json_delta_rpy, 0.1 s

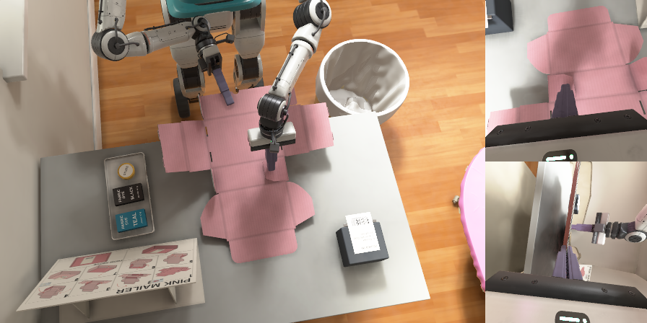R 439 -24 878, 95 21 -23, 24 0 97, 2. L 663 65 844, 29 1 -96, 1 -100 0, 0. Base. Camera 1061 -127 2083, -33 8 -94, 19 98 2

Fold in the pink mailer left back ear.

{"right": {"grip": 0.00}}
